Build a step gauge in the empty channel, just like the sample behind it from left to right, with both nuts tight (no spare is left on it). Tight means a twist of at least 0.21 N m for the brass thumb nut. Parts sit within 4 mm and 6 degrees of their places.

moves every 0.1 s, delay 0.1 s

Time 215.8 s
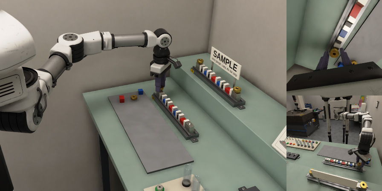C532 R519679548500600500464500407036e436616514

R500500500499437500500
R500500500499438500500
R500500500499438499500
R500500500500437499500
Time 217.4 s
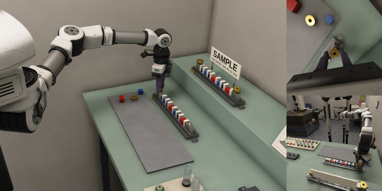C532 R519679548500600500532500595036e437609512

hold
R500500500500500500479
hold
hold
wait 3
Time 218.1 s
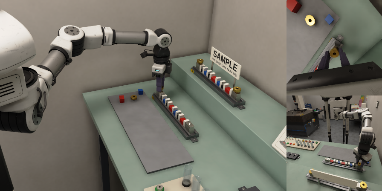C532 R519679548500600500532500595027e437609512

hold
hold
R500500499500513500500
R500500499500536500500
R500500499500555500500
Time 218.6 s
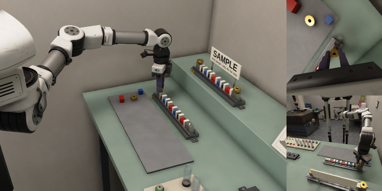C532 R519679548500600500537500593026e437609512

R500500500501562500500
R500500500501563500500
R500500500501563500500
R500500500501563500500
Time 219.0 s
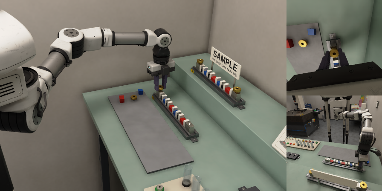C532 R519679548500600499593500538026e436611513

R501500500501563500500
R501500500502563500500
R501500500502563500500
R501500500501563500500
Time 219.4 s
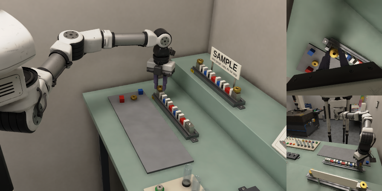C532 R519679548500600500588500453026e436614513

R500500500501563501500
R500500500501563501500
R501500499501562501500
R501500499501562500500
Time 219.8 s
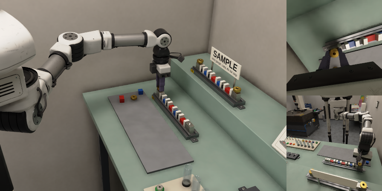C532 R519679548500600500519500402026e436615514

R501500499501563500500
R501500499501563500500
R501500499501563500500
R501500499501563500500
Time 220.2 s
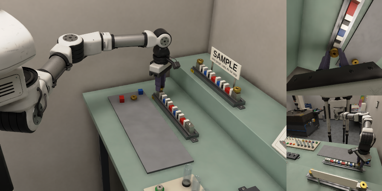C532 R519679548500600499437500422026e436617514

R501500499501563500500
R501500499501563500500
R500500499501563500500
R500500499501563500500
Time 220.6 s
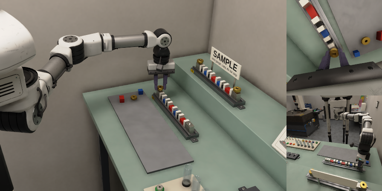C532 R519679548500600499400500499026e436618514

R500500499501562500500
R500500499501549500500
R500500499501526500500
R500500499500508500500
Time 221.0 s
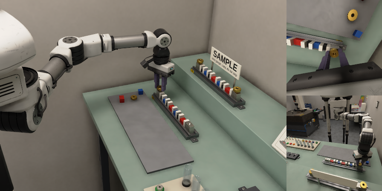C532 R519679548500600500431500572026e435619514

hold
hold
R500500499500500500515
R500500499500500500510
hold
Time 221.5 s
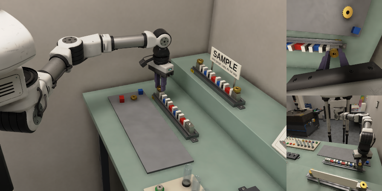C532 R519679548500600500437500577026e435619514

hold
R500500500500495500500
R500500501500475500500
R500500501499453500500
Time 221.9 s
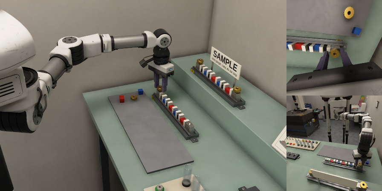C532 R519679548500600500433500574036e435619514

R500500500499441500500
R500500500499438500500
R500500500499438499500
R500500500499438499500
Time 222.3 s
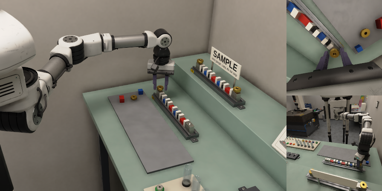C532 R519679548500600500400500502036e436618514

R499500500499438500500
R500500500499438500500
R500500500499438500500
R500500500500438499500
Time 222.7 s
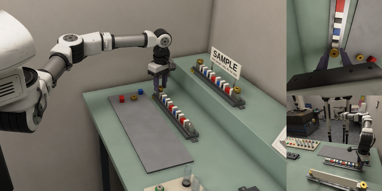C532 R519679548500600500434500425036e436617514

R500500500500438499500
R500500500499438499500
R500500500499437500500
R500500500499437500500
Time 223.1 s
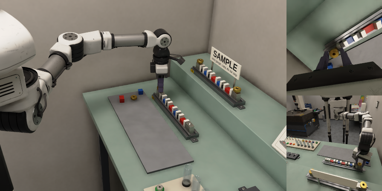C532 R519679548500600500515500401036e436615514

R500500500499438499500
R500500500499438499500
R500500500499438500500e499499499
R500500499499438500500
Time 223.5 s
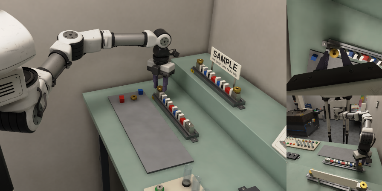C532 R519679548500600500586499448036e436614514

R500500500500438500500
R500499500500438500500
R500500500499438500500
R501500500499438499500
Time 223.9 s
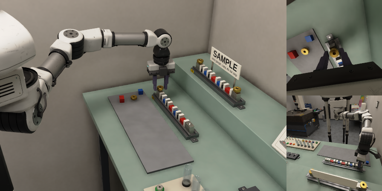C532 R519679548500600500595500532036e436612513

R501500500499438499500
R500500500499442500500
R500500500500462500500
R500500500500484500500
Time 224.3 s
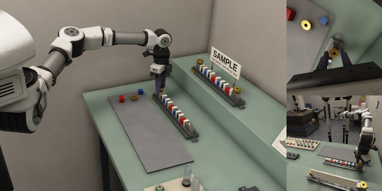C532 R519679548500600500541500591036e437610513

hold
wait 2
R500500500500500500479
hold
hold
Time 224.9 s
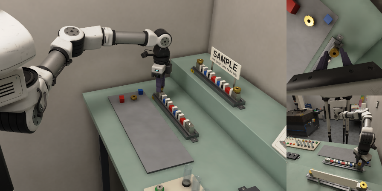C532 R519679548500600500535500594036e437609513

hold
hold
hold
R500500500500513500500
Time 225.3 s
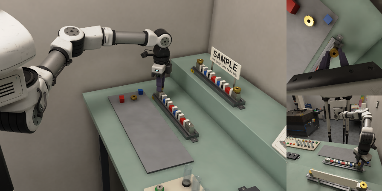C532 R519679548500600500535500594026e437609513

R500500500501536500500
R500500500501555500500
R500500500501562501500
R500500500501562500500
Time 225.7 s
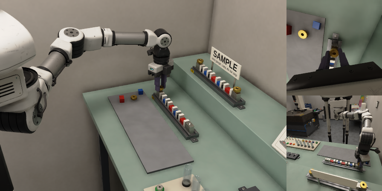C532 R519679548500600499578500563026e436611513

R500500500501562500500
R500500500501562500500
R500500500501562500500
R501500500502562500500
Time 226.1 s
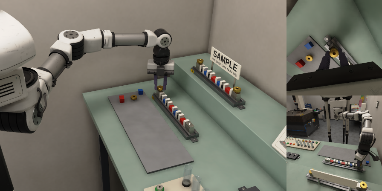C532 R519679548500600499598500481026e436613513

R501500500501563500500
R501500500501563500500
R501500500501562500500
R501500500501562500500
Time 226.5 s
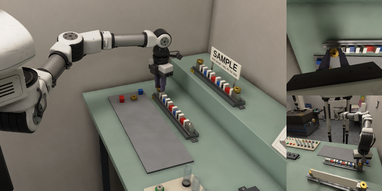C532 R519679548500600500548500412026e436615514

R501500500501562500500
R501500500501562500500
R501500499502562500500
R501500499502563500500
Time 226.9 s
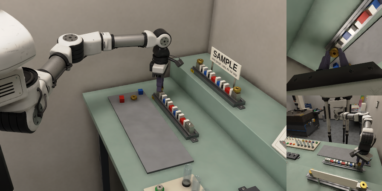C532 R519679548500600499465499406026e436617514

R501500499501563500500
R501500499501563500500
R501500499501562500500
R501500499501562500500
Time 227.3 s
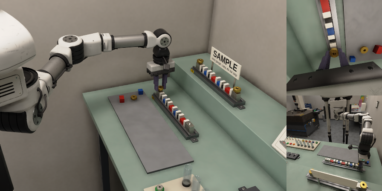C532 R519679548500600500405500467026e436618514

R501500499501562500500
R500500498501563500500
R500500498501563501500
R500500499501549501500
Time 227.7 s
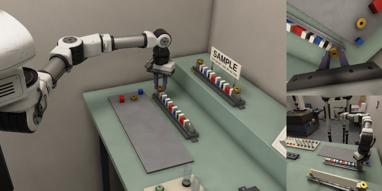C532 R519679548500600500414500551026e435619514

R500500499500526501500
hold
hold
hold
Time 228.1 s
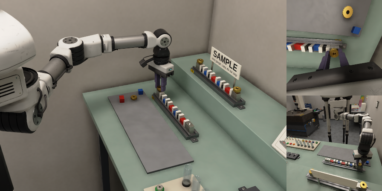C532 R519679548500600500436500577026e436619514

R500500499500500500514
R500500499500500500510
hold
hold
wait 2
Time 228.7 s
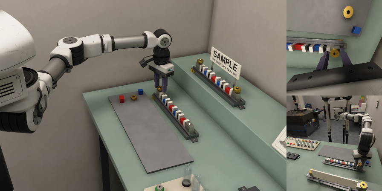C532 R519679548500600500437500577036e436619514

R500500500500487500500
R500500500500464500500
R500500500499446500500
R500500500499439500500
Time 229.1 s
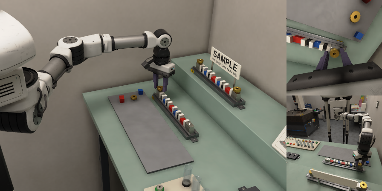C532 R519679548500600500416500554036e436619514

R500500500499438499500
R500500500499438499500
R499500500499438499500
R500500500499438500500
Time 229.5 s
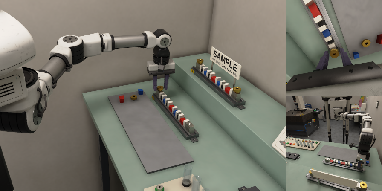C532 R519679548500600500404500471036e435618514

R500500500499438500500
R500500500499438500500
R500500500500438499500
R500500500500438499500
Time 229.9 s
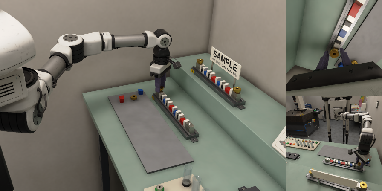C532 R519679548500600500461500408036e436617514

R500500500499438500500
R500500500499438500500
R500500500499439499500
R500500500499439499500
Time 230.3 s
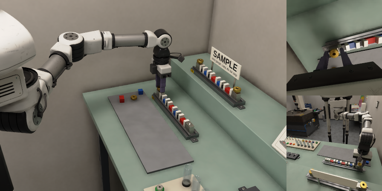C532 R519679548500600500545500411036e436615514

R500499500499438500500
R501499500499438500500e500499499
R500500499500438500500
R499501500500438500500
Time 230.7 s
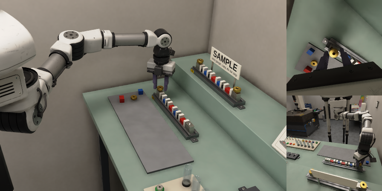C532 R519679548500600500597500476036e436613513

R500500500499438499500
R500500500499439499500
R500500500499439500500
R501500500499438500500
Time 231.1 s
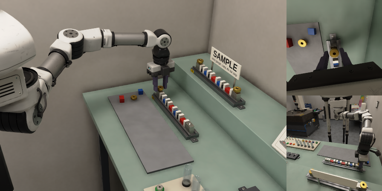C532 R519679548500600500581500558036e436612513

R500500500500451500500
R500499500500474500500
hold
hold
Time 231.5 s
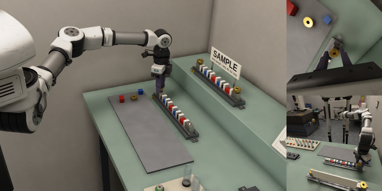C532 R519679548500600500538500592036e437610513

hold
R500501500500500500479
hold
R500500500
hold
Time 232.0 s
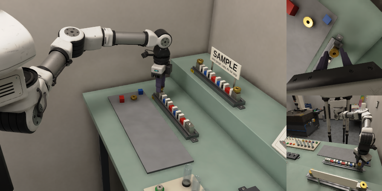C532 R519679548500600500538500592034e437610513

hold
hold
R500500500500513500500
R500500500500536500500
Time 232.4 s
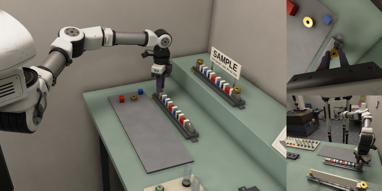C532 R519679548500600500539500592026e437610513

R500500500501554500500
R500500500501561500500
R500500500501562500500
R500500500501562500500
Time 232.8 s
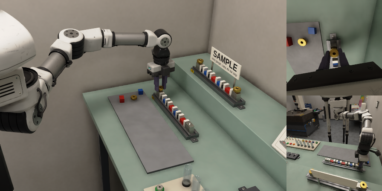C532 R519679548500600499591500542026e436612513

R500500500501562500500
R500500500501562500500
R501500500502562500500
R501500500502562500500
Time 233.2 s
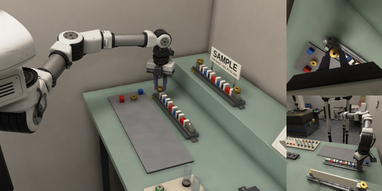C532 R519680548500600499591500458026e436614514

R501500500501562500500
R501500500501562501500
R501500500501562501500
R501500500501562500500
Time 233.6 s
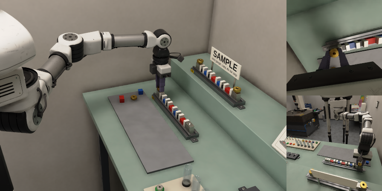C532 R519680548500600500527500404026e436616514

R501500500501562500500
R501500499501562500500
R501500499501562500500
R501500499501562500500
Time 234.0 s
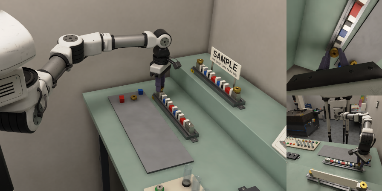C532 R519680548500600499444499417026e436617514

R501500499501562500500
R501500499501562500500
R501500499501562500500
R501500499501562500500
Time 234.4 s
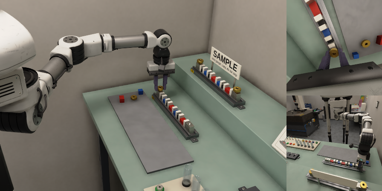C532 R519680548500600500401500489026e436618514

R500500499501562500500
R500500499501562500500
R500500499501549500500
R500500499500526500500
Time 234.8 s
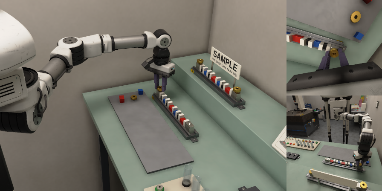C532 R519680548500600500427500568026e435619514

hold
R500500499500501501500
hold
hold
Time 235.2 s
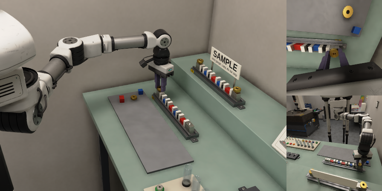C532 R519680548500600500437500577026e435620514

R500500499500500500515
R500500499500500500510
hold
hold
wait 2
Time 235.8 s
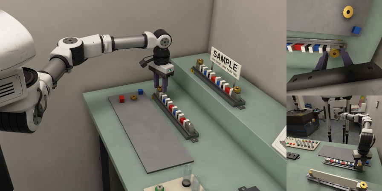C532 R519680548500600500437500578041e436620514

hold
hold
R500499500500496500500
R500500500500476500500
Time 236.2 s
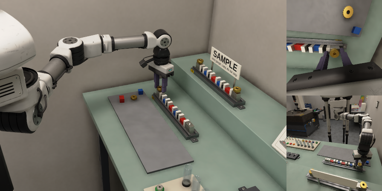C532 R519680548500600500437500577036e436620514

R500500500500454500500
R500500500499442500500
R500500500499439499500
R500500500499439499500
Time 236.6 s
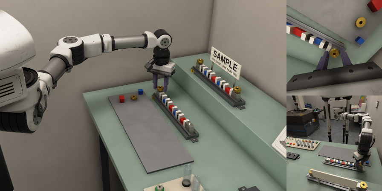C532 R519680548500600500406500535036e436619514

R500500500499439499500
R500500500499439500500
R500500500499439500500
R500500500499439500500
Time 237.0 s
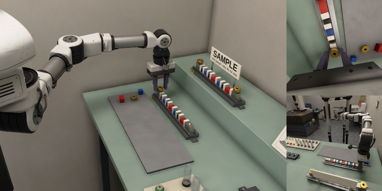C532 R519680548500600500412500452036e436618514

R500500500500439499500
R500500500500439499500
R500500500499439499500
R500500500499439500500
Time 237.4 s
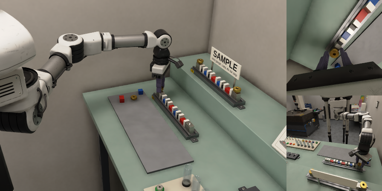C532 R519680548500600500478500402036e436616514

R500500500499439500500
R500499499499439499500
R500500500499439499500
R500500500500440500500
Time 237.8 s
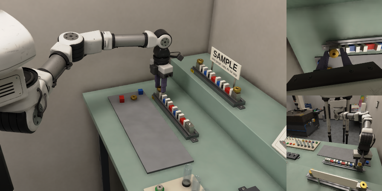C532 R519680548500600500560500420036e436615514

R500500500499439500500e501499500
R500500499499439499500
R499500500499439499500
R500500500499439500500
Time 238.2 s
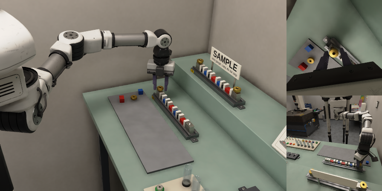C532 R519680548500600500600500492036e436614514

R500500500499439500500
R501500500500439500500
R500500500500443500500
R500500500499463500500
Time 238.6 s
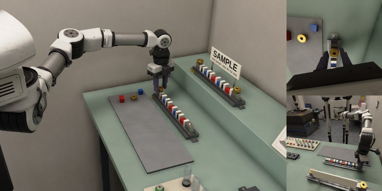C532 R519680548500600500571500570036e436611513

R500500500499485500500
hold
R500500500
hold
